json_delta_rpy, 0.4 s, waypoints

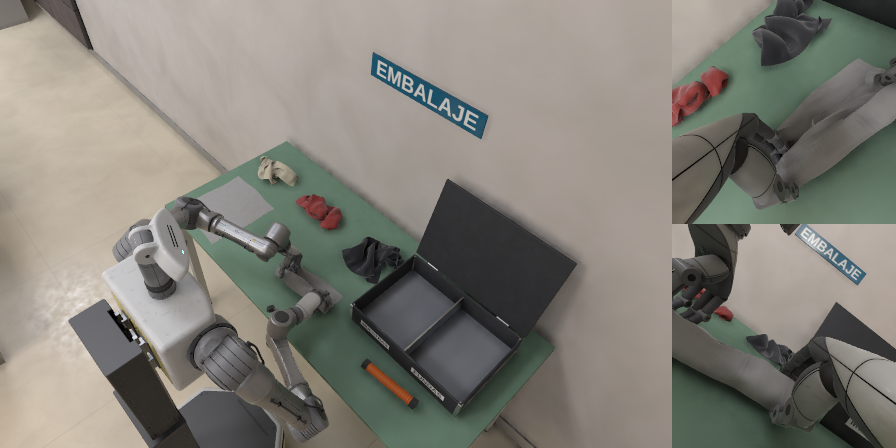R 547 -44 33, 55 1 -83, 83 2 55, 32, tips 14 24 135, 25 72 136, 7 73 136, -11 64 132. L 547 149 27, -41 -1 -91, -91 -3 41, 32, tips 14 -23 135, 25 -71 136, 7 -72 136, -11 -64 132. Base. Camera -128 -791 1603, 47 47 -75, 73 -69 2

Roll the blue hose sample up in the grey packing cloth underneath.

{"right": {"position": {"x": 0.8, "y": 0.5, "z": 2.1}, "rotation": {"roll": -0.1, "pitch": 4.6, "yaw": 0.9}, "grip": 0.29, "thumb": {"thumb_x": 0.3, "thumb_y": 3.3, "thumb_z": -0.8}, "index": {"index_x": -0.5, "index_y": 2.9, "index_z": -1.6}, "middle": {"middle_x": 0.1, "middle_y": 2.6, "middle_z": -0.7}, "ring": {"ring_x": 0.0, "ring_y": 11.7, "ring_z": 0.0}}, "left": {"position": {"x": -1.7, "y": -0.5, "z": 0.5}, "rotation": {"roll": 0.2, "pitch": -3.4, "yaw": 0.0}, "grip": 0.17, "thumb": {"thumb_x": 3.0, "thumb_y": -26.8, "thumb_z": -7.2}, "index": {"index_x": -2.0, "index_y": 15.0, "index_z": -5.0}, "middle": {"middle_x": -0.3, "middle_y": 9.5, "middle_z": -3.1}, "ring": {"ring_x": 0.0, "ring_y": 0.9, "ring_z": -0.1}}, "base": {"forward": -0.1, "left": 0.0, "turn_left": 0.0}}
